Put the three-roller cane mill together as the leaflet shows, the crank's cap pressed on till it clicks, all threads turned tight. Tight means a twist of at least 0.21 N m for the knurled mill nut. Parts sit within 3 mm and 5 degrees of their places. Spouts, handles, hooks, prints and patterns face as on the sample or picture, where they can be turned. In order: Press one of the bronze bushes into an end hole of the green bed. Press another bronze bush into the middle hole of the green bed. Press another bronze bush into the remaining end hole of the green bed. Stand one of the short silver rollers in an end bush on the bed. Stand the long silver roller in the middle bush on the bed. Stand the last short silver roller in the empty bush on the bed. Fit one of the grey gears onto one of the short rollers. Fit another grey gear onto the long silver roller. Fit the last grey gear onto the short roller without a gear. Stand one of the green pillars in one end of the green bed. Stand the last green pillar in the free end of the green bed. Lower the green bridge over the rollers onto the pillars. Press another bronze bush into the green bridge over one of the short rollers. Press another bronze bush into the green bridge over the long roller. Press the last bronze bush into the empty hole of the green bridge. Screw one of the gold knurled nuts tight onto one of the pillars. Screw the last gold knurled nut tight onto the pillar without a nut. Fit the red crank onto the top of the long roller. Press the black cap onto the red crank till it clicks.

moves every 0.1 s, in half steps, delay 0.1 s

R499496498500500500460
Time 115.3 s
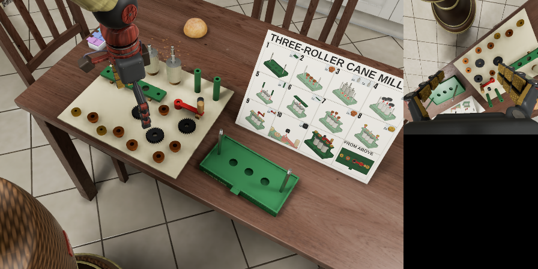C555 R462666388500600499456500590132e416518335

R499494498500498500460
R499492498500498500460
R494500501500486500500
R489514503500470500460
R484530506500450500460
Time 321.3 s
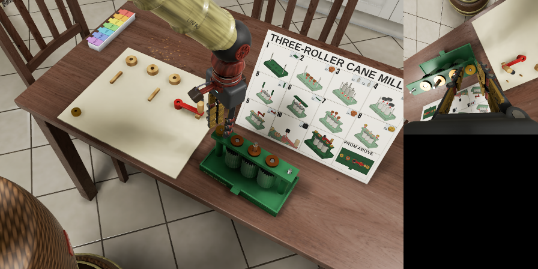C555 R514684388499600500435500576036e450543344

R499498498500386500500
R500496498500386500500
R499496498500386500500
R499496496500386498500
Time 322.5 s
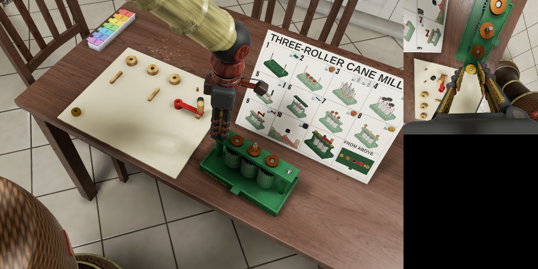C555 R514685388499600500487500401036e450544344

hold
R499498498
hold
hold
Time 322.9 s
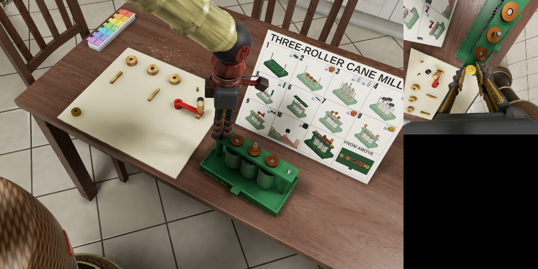C555 R514685388499600500499500400029e451544344

R499498498502516500500
R499498498502536500500
R499498498500568500500
R499498498500596500500
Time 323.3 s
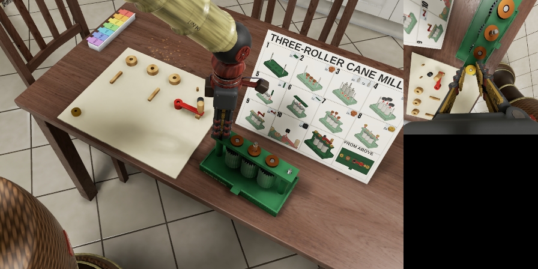C555 R514685388499600500488500401028e451544344

R499498498500610500500
R499498498500614500500
R497498497500614500500
R497498497500614500500
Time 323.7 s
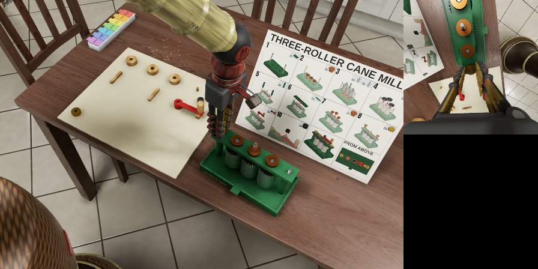C555 R514685388499600500427500432028e451544344

R497498497500612500500
R497498497500614500500
R497498497500614502500
R497498497501614502500
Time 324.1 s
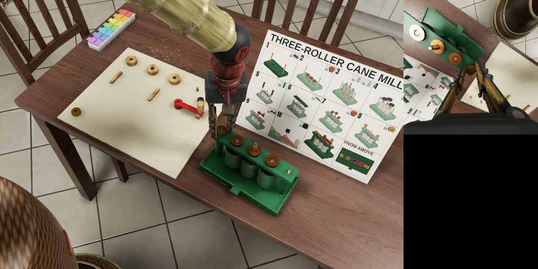C555 R514685388500600500400500504028e450544344

R497498497502614500500
R497498497500614502500
R497498497500614502500
R496498499501614502500
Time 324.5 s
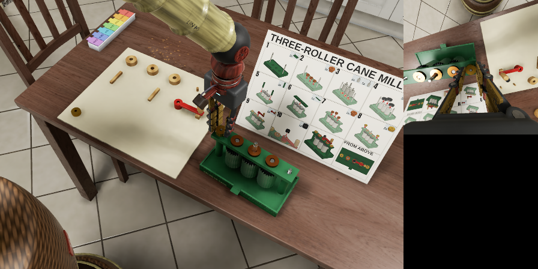C555 R515685388500600500433500574028e450544344

R496498499502614500500
R496498499502612500500
R496498499502612500500
R496498499501614502500
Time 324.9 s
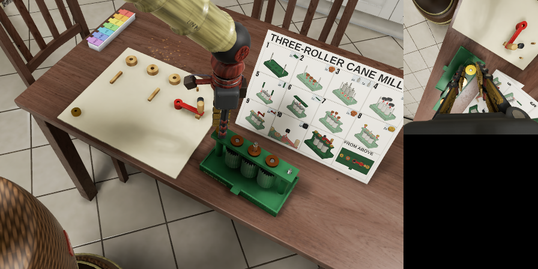C555 R514685387500600500505500600028e450544344

R496498499502614500500
R496498499502614500500
R496498499502614500500
R496498499502614500500
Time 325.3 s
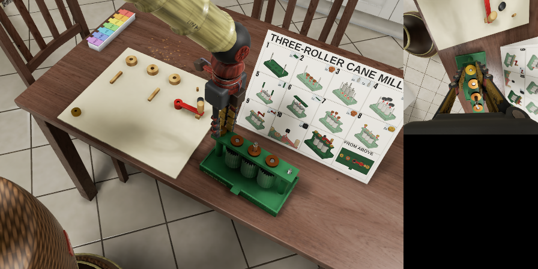C555 R514685387500600500574501567028e450544344

R498498500502614500500
R498498500502614500500
R498498500502614500500
R498498500502610500510
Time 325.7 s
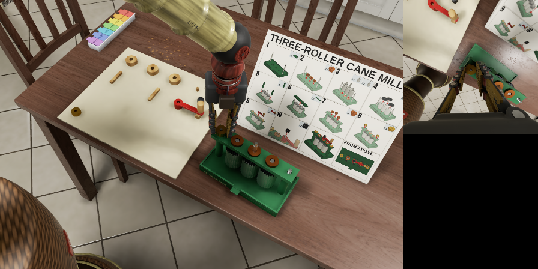C555 R514685387500600500600500494028e451544344

R498498500502586500508
R498498500502558500500
R498498500500528500500
R499496498500510500500
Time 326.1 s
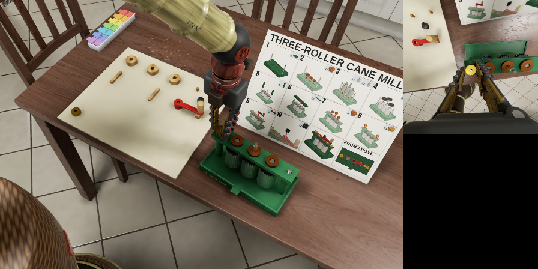C555 R514686388500600500578500438031e451544344

hold
R499496496
hold
hold
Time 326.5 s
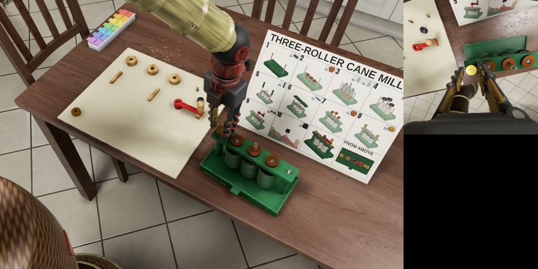C555 R514686388500600500575500434036e451544344

hold
R499492498500484500500
R499488498500464500500
R499488498500430500500
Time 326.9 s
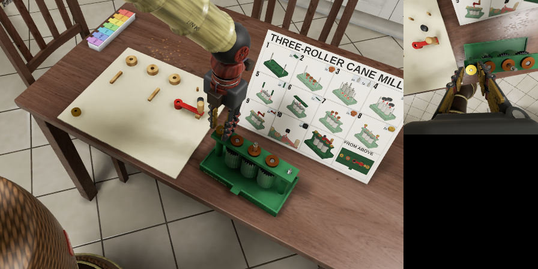C555 R514685388500600500580500440036e451544344

R499492498500404500500
R500496498502390500500
R500496498502388500500
R499498496500386500500
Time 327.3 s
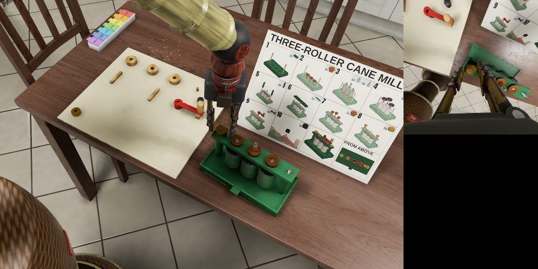C555 R514684388499600500600501501036e450543344

R499496496500386498500
R499496498500386498500
R499496498500388500500
R499498498500386500500
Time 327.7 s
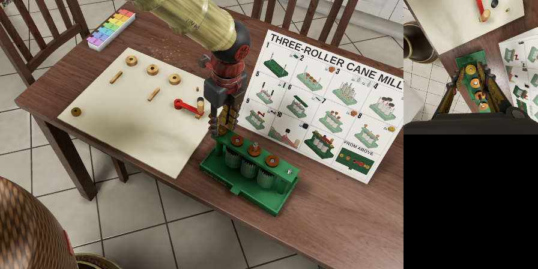C555 R514684388500600500570500572036e450543344

R500496498500386500500
R499496498500386500500
R499496498500388500500
R499498498502388500500
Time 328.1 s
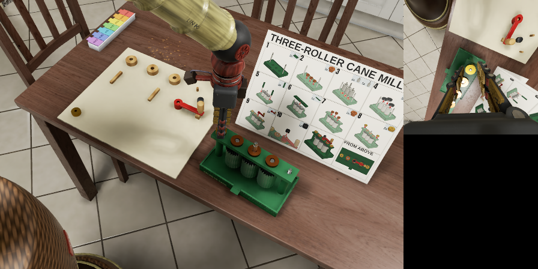C555 R514684388499600500498500600036e450543344

R499496498502386500500
R499496496500386498500
R499496496500386498500
R499498498500386500500
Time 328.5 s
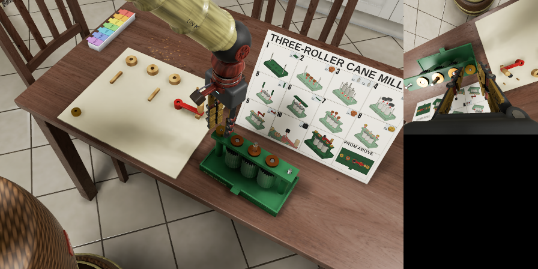C555 R514684388499600500435499576036e450543343

R500496498500386500500
R500496498500386498500
R499496498500388498500
R497498497500388500500
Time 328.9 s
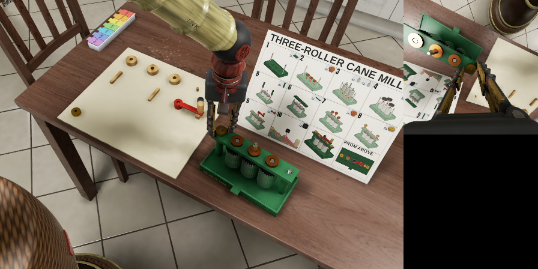C555 R514684388500600500400500497036e450544344

R499496498500386500500
R500496498500386500500
R500496498500386498500
R499498498502386500500
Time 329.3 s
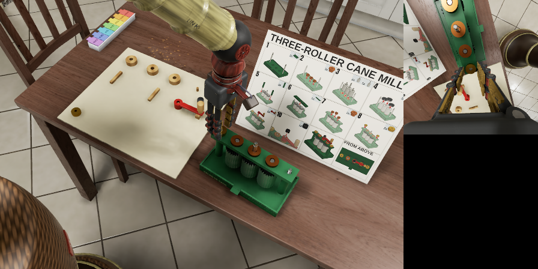C555 R514684388499600500431499427036e450544344

R497498497502392500482
R499500496500414500500
R499504498500442498500
R499504498500472500500
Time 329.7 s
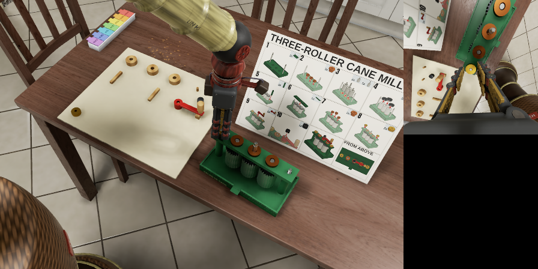C555 R514685388499600500492500400035e450544344

R499500498500490500500
hold
hold
hold
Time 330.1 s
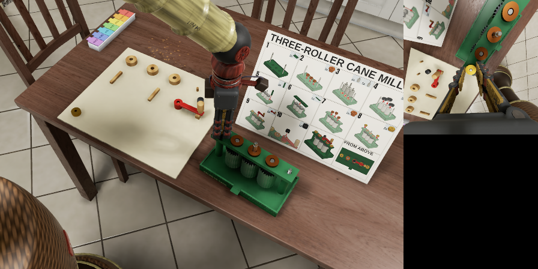C555 R514685388499600500500500400028e451544344

hold
R499498498
hold
hold
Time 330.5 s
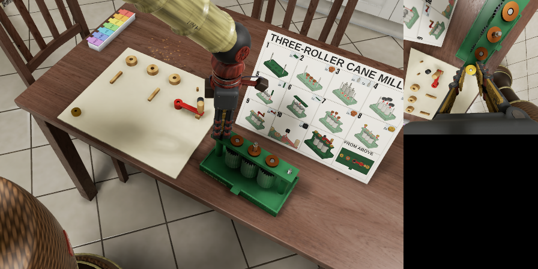C555 R514685388499600500500500400028e451544344

R499500498500516500500
R499500498500538500500
R499500498500570500500
R499500498500596500500
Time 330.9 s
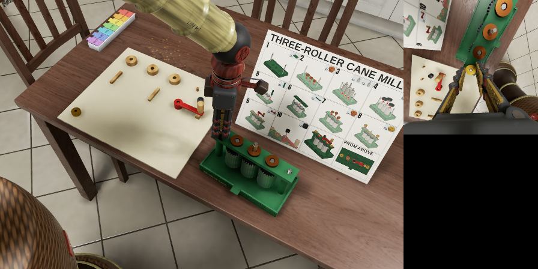C555 R514685388499600500483500401028e451544344

R499500498500610500500
R499500498500614500500
R497500497500616500500
R497500497500616500500
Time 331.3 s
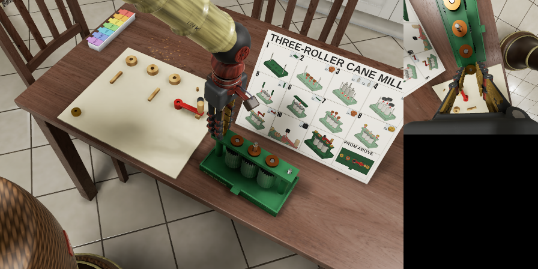C555 R514685388500600500421500439028e451544344

R497500497500614500500
R497500497500614500500
R497500497501616502500
R497500497501616502500
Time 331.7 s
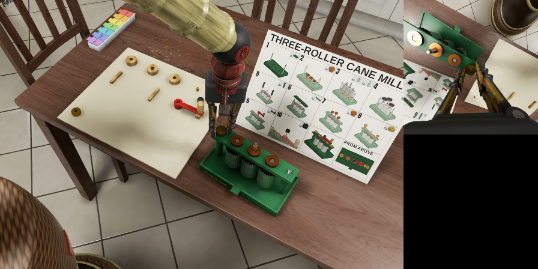C555 R515686388500600500401500513028e451544344

R497500497500616502500
R497500497500614502500
R496500499501614502500
R496500499502616500500
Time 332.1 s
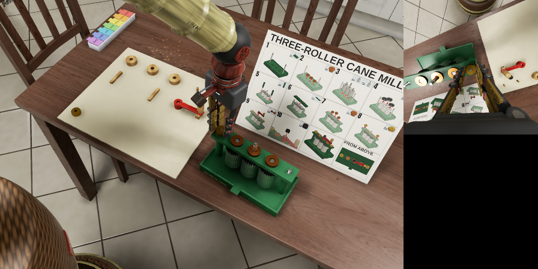C555 R515686388500600500440500580028e451544344

R496500499502616500500
R496498499502616500500
R496498499501614502500
R496498499502614500500
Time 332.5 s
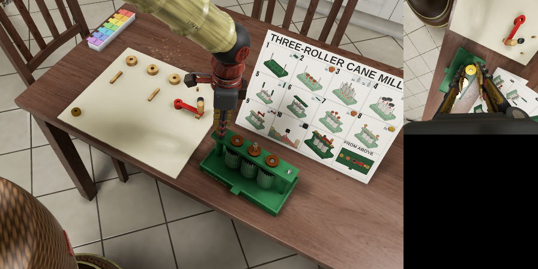C555 R515686387500600499515501599028e451544344

R496498499502614500500
R496498499502616500500
R496498499502616500500
R496498499502616500500
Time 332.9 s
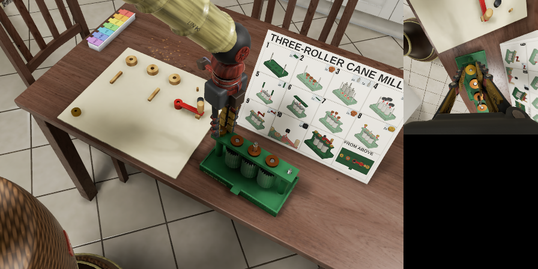C555 R514686387500600499574501567028e451544344

R496498499502616500500
R496498499502614500500
R498498500502614500500
R498498500500610500510
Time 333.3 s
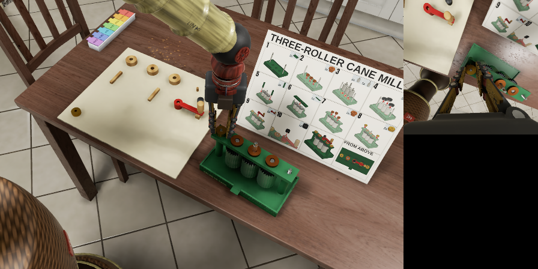C555 R514686387500600500599500485028e451544344

R498498500500588500508
R498498500502560500500
R498498500502530500500
R499498498500512500500
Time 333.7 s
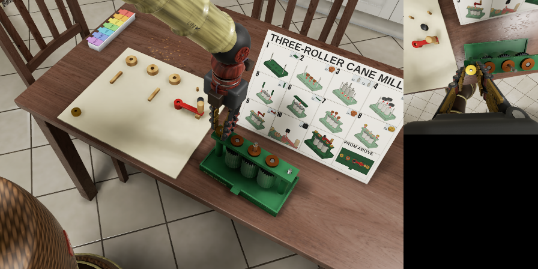C555 R514686388499600500579500439029e451544344

hold
R499496498
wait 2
R499492498502484500500
R499488498502464500500
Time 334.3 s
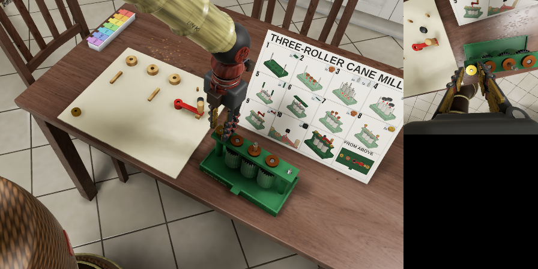C555 R514686388499600500576500434036e451544344

R499488496500430500500
R499492496500404498500
R500496498500390498500
R500496498500388500500
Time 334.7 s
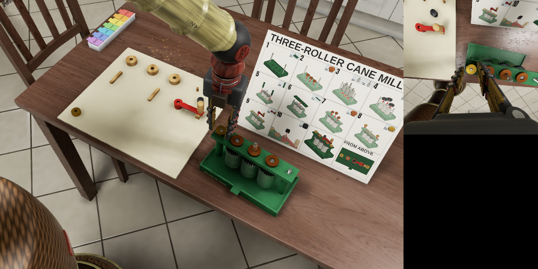C555 R514685388499600500596501472036e450544344

R499496498500386500500
R499496498500386500500
R499496498500386500500
R499496498500386500500
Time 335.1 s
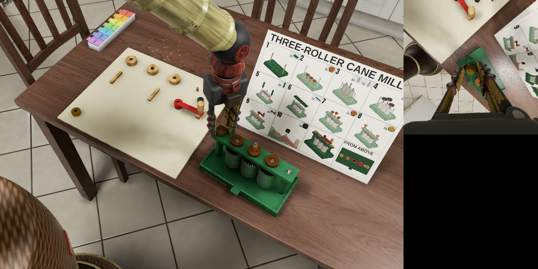C555 R514685388499600500588501548036e450544344

R499496498502386500500
R499498498502386500500
R501496496500386498500
R499498496500386498500
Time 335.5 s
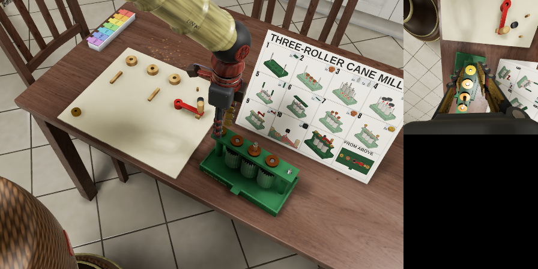C555 R514685388499600500527500596036e450544344

R499496498500386500500
R499496498500386500500
R500496498500386500500
R499498498500386500500
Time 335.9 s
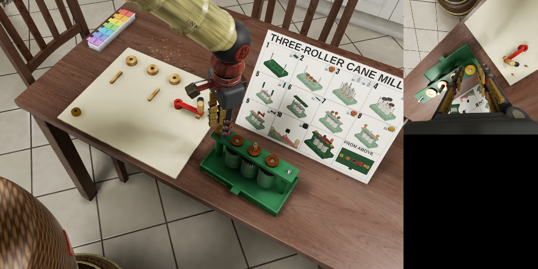C555 R514685388499600500450500587036e450544344

R499496498500386498500
R499496498502386499500
R499496498500386500500
R499496498500386500500
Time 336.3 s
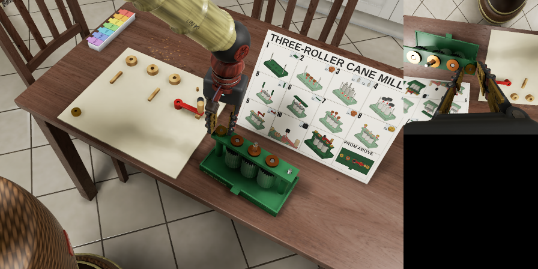C555 R514685388500600500403500526036e450544344

R500496498500386500500
R499496498502386500500
R499496498500386498500
R499498496500392498482
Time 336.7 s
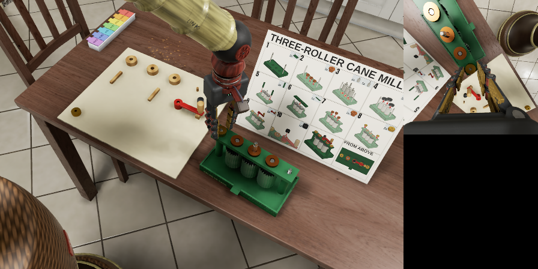C555 R514685388499600500414499449036e450544344

R499502498500414498500
R499506498500442500500
R499504498500472500500
hold
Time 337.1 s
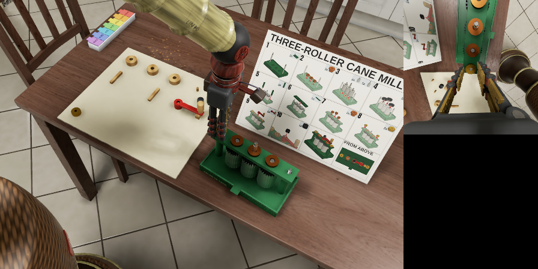C555 R514686388500600500459500409033e450544344

R499498498
hold
hold
R499498498502516500500
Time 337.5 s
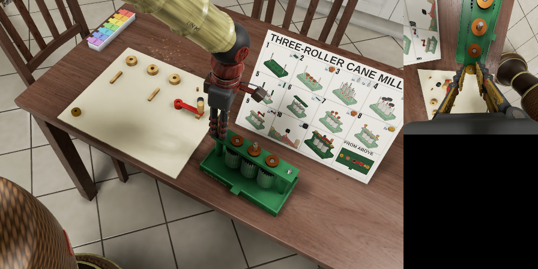C555 R514686388500600500462500407028e451545344

R499498498502536500500
R499498498500568500500
R499498498500596500500
R499498496500610500500
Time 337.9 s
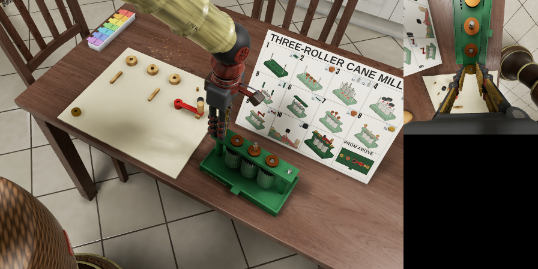C555 R514686388499600500441500419028e451545344

R499498496500614500500
R497498495500614500500
R497498495500614500500
R497498495502614500500
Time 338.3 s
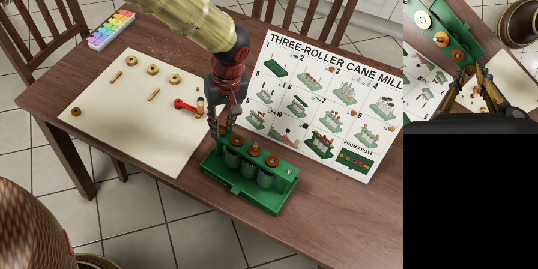C555 R514686388500600500401500484028e451545344

R497498497502614500500
R495498497500614502500
R495498497500614502500
R495498497500614502500
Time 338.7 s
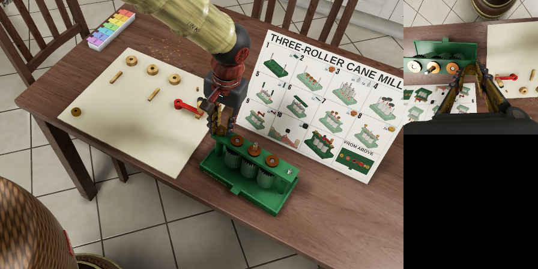C555 R515686388500600500419500559028e450544344

R495498497501614502500
R495498497501614502500
R494498499501614502500
R494498499501614502500
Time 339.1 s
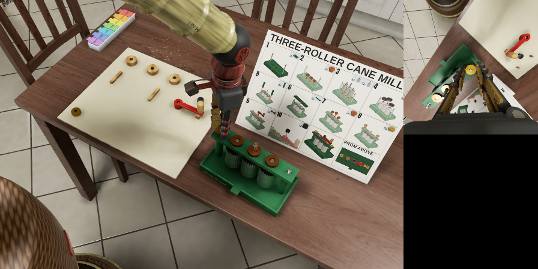C555 R515686388500600500475500597028e450544344

R494498499501614502500
R494498501501614502500
R494498501502610500500
R496498501502588500500
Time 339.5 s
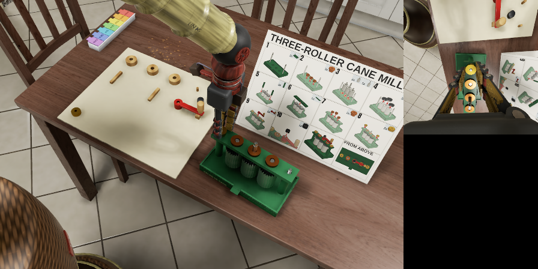C555 R515686387500600499551501586028e451545344

R496498501502562500500
R498498500501548502500
R498498500500546502500
R499498498500546500500
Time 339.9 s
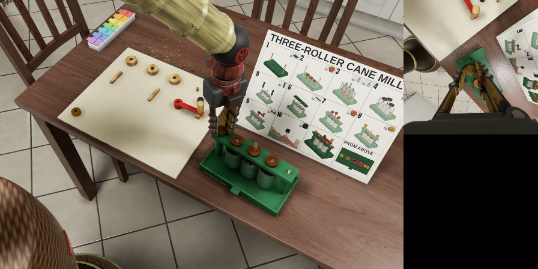C555 R514686388500600500590500544028e451545344

R497498497500544500500
R497498497502542500500
R497496495500544500500
R497498495500542500500
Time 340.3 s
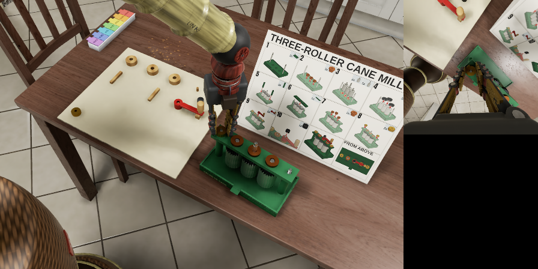C555 R514686388500600500599500517028e451545344

R497498495500540502500
R497498497500536500500
R498496500500532500500
R498496500500526500500
